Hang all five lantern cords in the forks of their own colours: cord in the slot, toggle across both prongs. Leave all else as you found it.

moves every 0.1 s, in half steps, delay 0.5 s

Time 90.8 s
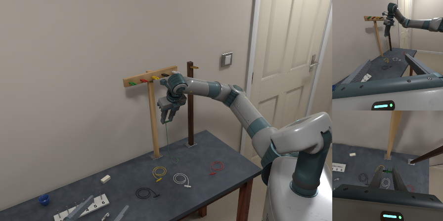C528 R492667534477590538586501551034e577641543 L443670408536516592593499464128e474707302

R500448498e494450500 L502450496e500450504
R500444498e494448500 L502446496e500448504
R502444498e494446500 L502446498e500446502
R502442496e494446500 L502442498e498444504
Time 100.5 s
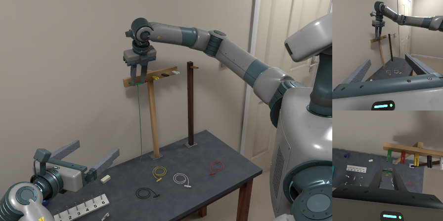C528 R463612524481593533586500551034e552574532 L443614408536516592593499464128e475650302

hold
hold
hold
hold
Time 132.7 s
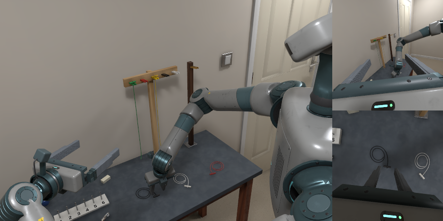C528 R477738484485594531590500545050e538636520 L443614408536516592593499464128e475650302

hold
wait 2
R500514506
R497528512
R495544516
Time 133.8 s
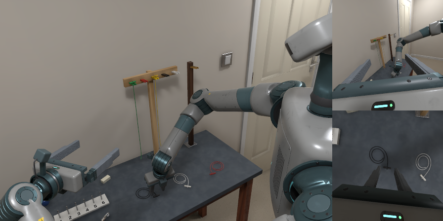C528 R476742486485594531590500545050e538638519 L443614408536516592593499464128e475650302

hold
R502500500
hold
R502500500500500500460
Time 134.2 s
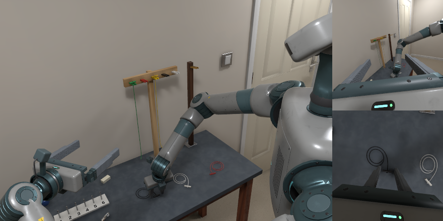C528 R475749489485594531590500544050e537641517 L443614408536516592593499464128e475650302

R502500500500500500460
R502500500500500500466
hold
R502500500
hold
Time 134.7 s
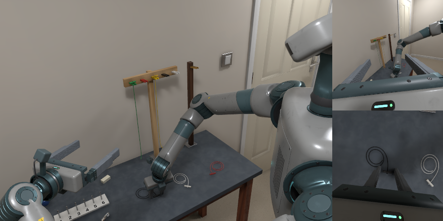C528 R475749489485594531590500544034e538641517 L443614408536516592593499464128e475650302

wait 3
R502478500
R504452502
R505414510502498500500
R512390521e519436542
R517374534500498500500e528426548
R521370542500498500500e536420551
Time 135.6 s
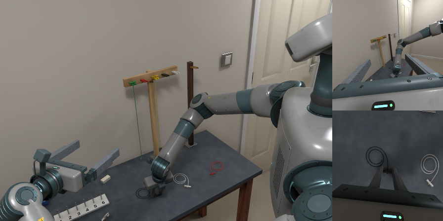C528 R475749489485594531590500544034e538641517 L443614408536516592593499464128e475650302

R522368546e542422550
R522368546e544424546
R524368546500498500500e549426542
R524370548e551428538
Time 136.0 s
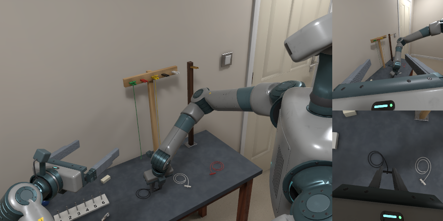C528 R475735491484593532589500545034e541632524 L443614408536516592593499464128e475650302

R526370550502498498500
R526370552502498498500
R526370552
R526372554
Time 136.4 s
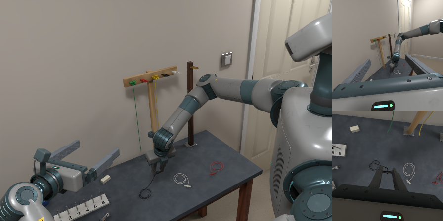C528 R479713499483593531589501546034e550618533 L443614408536516592593499464128e475650302

R528372554500498500500e556444521
R527374556e557446517
R529374557502498500500e557448515
R529374559
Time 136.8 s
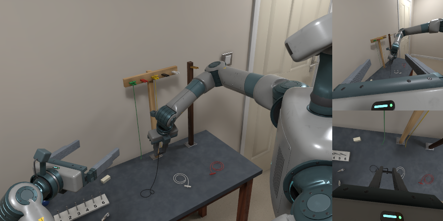C528 R483691507483593532588500547034e560607539 L443614408536516592593499464128e475650302

R529374559502498500500
R529376561
R531378561
R531378563502498500500
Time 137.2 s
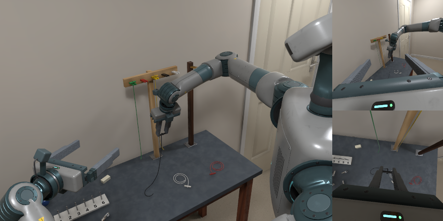C528 R487670517482593532588500548034e572597543 L443614408536516592593499464128e475650302

R531378565
R531378565
R533382563e524472500
R531390559502498500500e514468497
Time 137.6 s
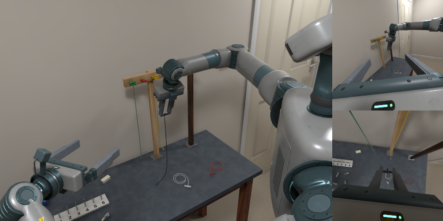C528 R492649528482593532587501549034e582592544 L443614408536516592593499464128e475650302

R526408548
R519432536
R510460519
R505480506
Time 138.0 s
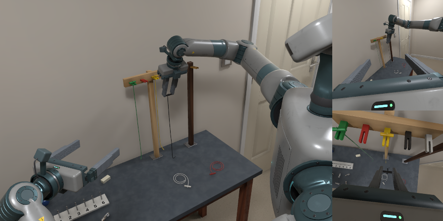C528 R497628539481593532587501550034e588588545 L443614408536516592593499464128e475650302

hold
hold
R502498496
hold
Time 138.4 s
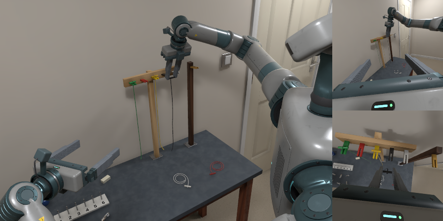C528 R501614547481593532586501551034e590584545 L443614408536516592593499464128e475650302

hold
R502498496
R502498494
hold
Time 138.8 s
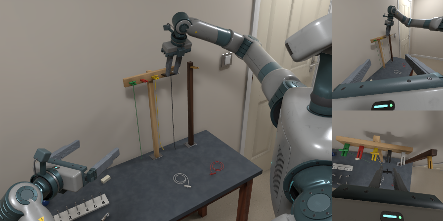C528 R501612548481593532586500551034e590584545 L443614408536516592593499464128e475650302

hold
hold
hold
hold
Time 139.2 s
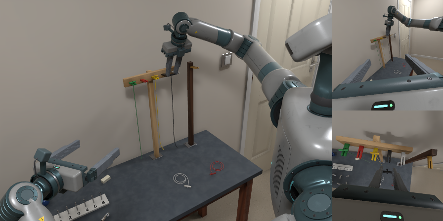C528 R501613548481593532586500551034e590584545 L443614408536516592593499464128e475650302

hold
hold
hold
hold
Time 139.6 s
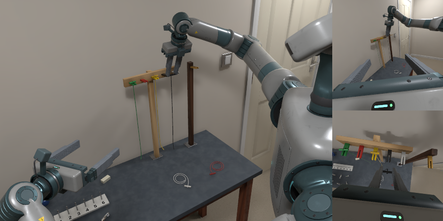C528 R501613548481593532586500551034e590584545 L443614408536516592593499464128e475650302

hold
hold
hold
hold
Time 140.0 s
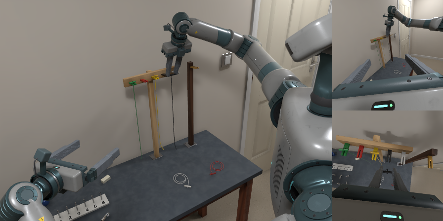C528 R501613548481593532586500551034e590584545 L443614408536516592593499464128e475650302

hold
hold
hold
R493498511
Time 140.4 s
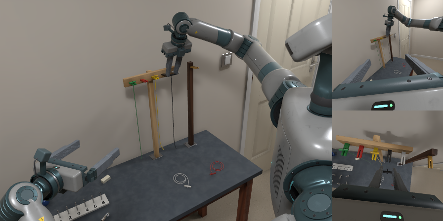C528 R501613548481593532586500551034e590584545 L443614408536516592593499464128e475650302

R486500525
R481502535
R479504534
R481502533
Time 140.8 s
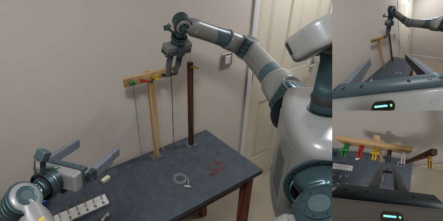C528 R501613548481593532586500551034e590584545 L443614408536516592593499464128e475650302

R481502531
R484502529
R484504527
R488506523
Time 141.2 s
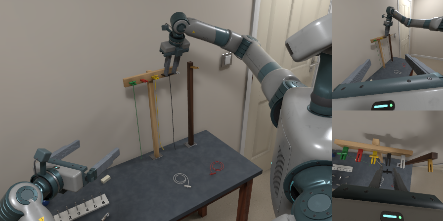C528 R498613553481593532586500551034e588584544 L443614408536516592593499464128e475650302

R490506519
R495504510
hold
hold
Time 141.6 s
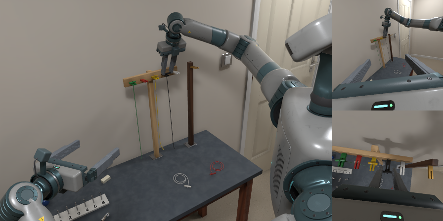C528 R495614559481593532586500551034e586584544 L443614408536516592593499464128e475650302

hold
hold
hold
hold
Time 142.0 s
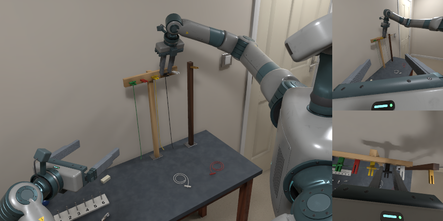C528 R493616562481593532586500551034e586585544 L443614408536516592593499464128e475650302

hold
hold
hold
hold
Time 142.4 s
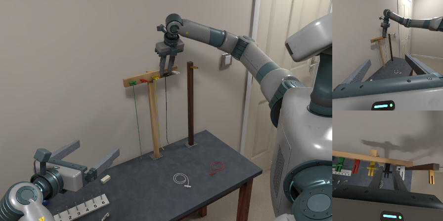C528 R493616561481593532586500551034e586585544 L443614408536516592593499464128e475650302

hold
hold
hold
hold
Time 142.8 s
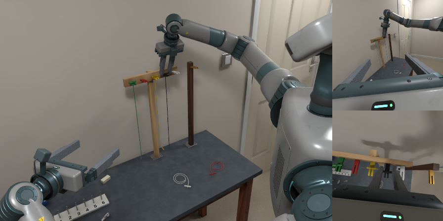C528 R493616561481593532586500551034e586585544 L443614408536516592593499464128e475650302

hold
hold
hold
hold
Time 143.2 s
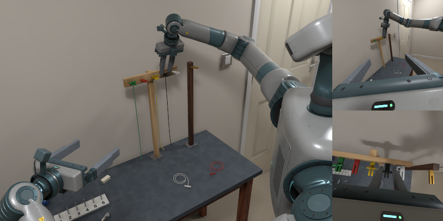C528 R493616561481593532586500551034e586585544 L443614408536516592593499464128e475650302

R502498496500500500516
hold
hold
hold
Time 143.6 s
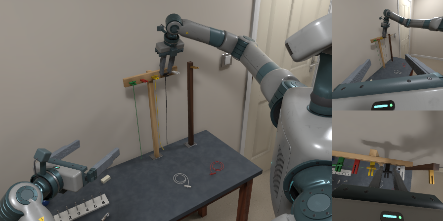C528 R493616561481593532586500551034e586585544 L443614408536516592593499464128e475650302

R505492490
R514482477
R526476456
R540480431
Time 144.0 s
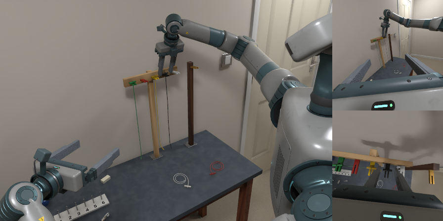C528 R493616561481593532586500551050e586585544 L443614408536516592593499464128e475650302

R547490422
R542496429
R530500448
R516500471
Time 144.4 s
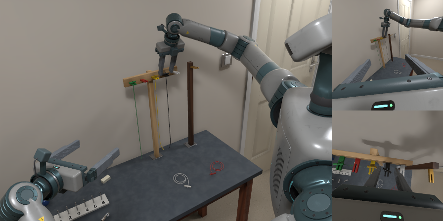C528 R495614559481593532586500551050e587584544 L443614408536516592593499464128e475650302

hold
hold
hold
hold
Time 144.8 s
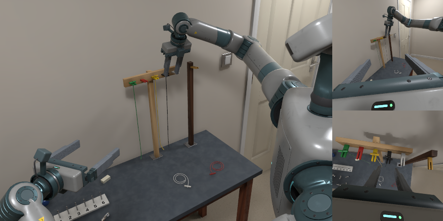C528 R502613547480592533586500551050e590585545 L444614408536516592593499464128e475650302

hold
R502496496
R502496496
hold
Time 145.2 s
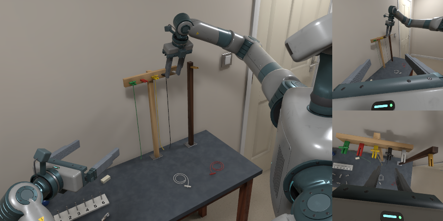C528 R502613546481593532586500551050e591585545 L443614408536516592593499464128e475650302

R502496496
hold
hold
R509516493500502500500
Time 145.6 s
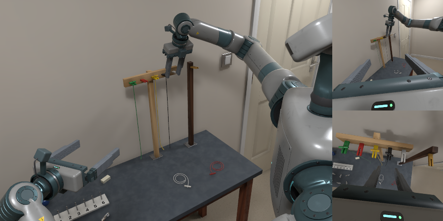C528 R502613546481593532586500551050e591585545 L443614408536516592593499464128e475650302

R519540488
R532572481500504498500
R542594477498506498500
R546610474498508500500
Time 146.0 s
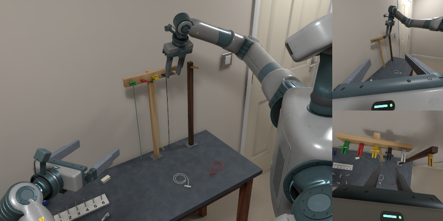C528 R502613546481593532586500551050e591585545 L443614408536516592593499464128e475650302

R550618472498508500500
R551620470498506500500
R553622470498506498500
R553622470498506500500
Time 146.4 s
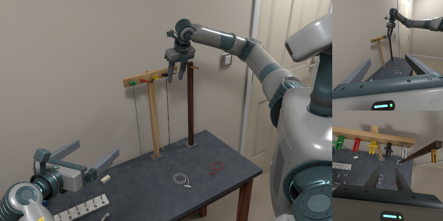C528 R506623544482593532587500549050e595589545 L443614408536516592593499464128e475650302

R551622470498508500500
R551622470496508500500
R551620470496508500500
R551620470496506500500
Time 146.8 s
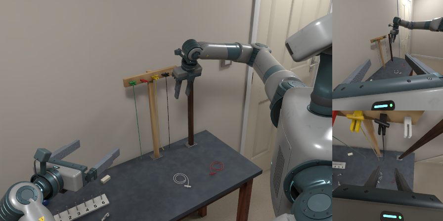C528 R515644540484593533589500545050e605595546 L443614408536516592593499464128e475650302

R553622470498506500500
R553622470498508498500
R553622470498508500500
R551620470498508500500
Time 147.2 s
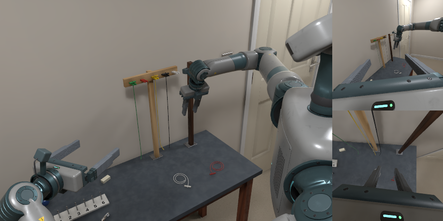C528 R523666535486594532591500541050e612599545 L443614408536516592593499464128e475650302

R551620470498506500500
R551620470498506500500e473520506
R550622472498506500500e466520503
R550620472498508500500
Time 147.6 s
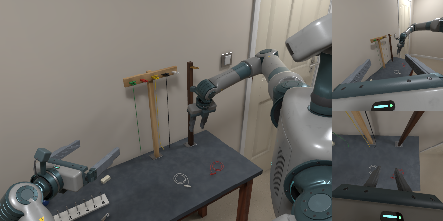C528 R531687531488594532593500537050e614602544 L443614408536516592593499464128e475650302

R550620472498508500500
R550618472498508498500
R546610472498506500500
R538588477498504500500
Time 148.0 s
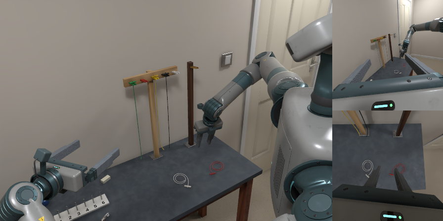C528 R540708526489594531594500533050e611605545 L443614408536517592593499464128e475650302

R530564482498504500500
R519536490
hold
hold
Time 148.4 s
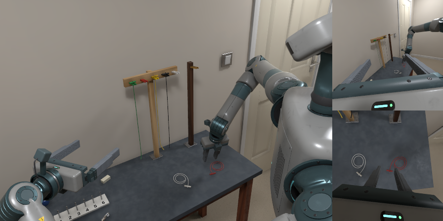C528 R548729522491595531596500528050e604612545 L443614408536516592593499464128e475650302

hold
hold
hold
R500498500
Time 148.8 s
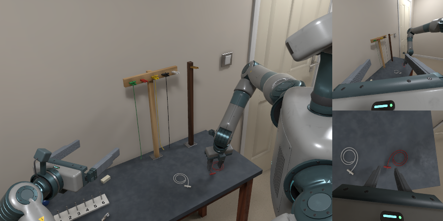C528 R552738520492595530596500527050e601616544 L443614408536516592593499464128e475650302

hold
R500498500
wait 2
R500512504
R497528508
R497544514
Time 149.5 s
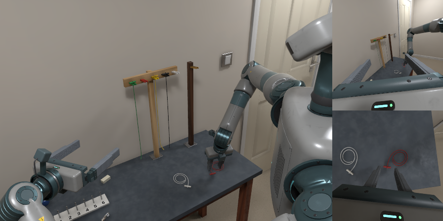C528 R552738520492595530596500527050e601616544 L443614408536516592593499464128e475650302

R495548514
R495546514
R497538512500502500500
R500524506
hold
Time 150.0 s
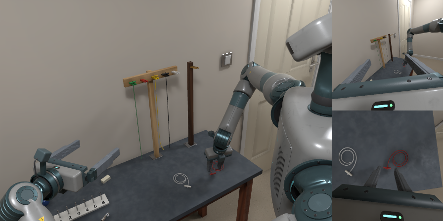C528 R551742521492595530596500527050e599618544 L443614408536516592593499464128e475650302

R502502498
hold
hold
R502498498502500500460
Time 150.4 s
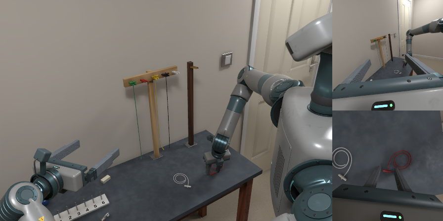C528 R550749524492595530597500526050e596621543 L443614408536516592593499464128e475650302

R502498498502500500460
R502498498500500500462
hold
hold
hold
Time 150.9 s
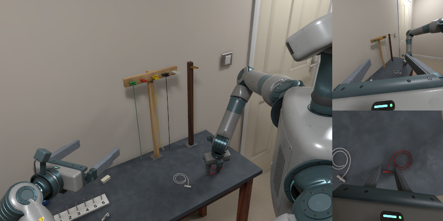C528 R550750524492595530597500526038e595622543 L443614408536516592593499464128e475650302

R500478498502498500500
R498454500
R488420501502496500500
R478398502502496500500
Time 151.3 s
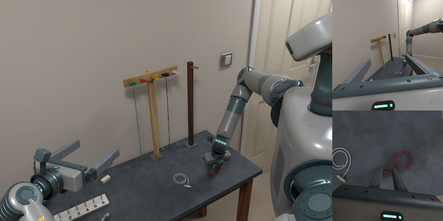C528 R550750524492595530597500526034e596622543 L443614408536516592593499464128e475650302

R462382503502494500500
R454376502502494500500
R448374504502494500500
R446376504502494500500
R443376505502492500500
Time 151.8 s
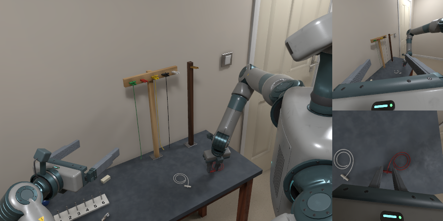C528 R549741524491595531596500527034e601616544 L443614408536516592593499464128e475650302

R441376505502492502500
R441376505502494502500
R441378505502494500500
R437378505502494500500
